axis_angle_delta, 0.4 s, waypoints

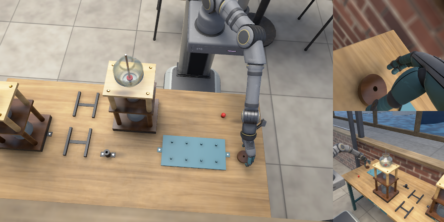R 643 192 51, 0 0 -100, 98 17 0, 74, tips 13 -4 105, 18 83 105, 3 83 105. Base. Camera 1024 -179 1206, -45 0 -90, -6 100 3

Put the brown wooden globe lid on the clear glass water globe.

position: 0.0 0.1 -3.2; gripper: 7.4; thumb: 0.0 0.0 0.0; index: 0.0 0.0 0.0; middle: 0.0 0.0 0.0
base: 0.0 0.0 0.0
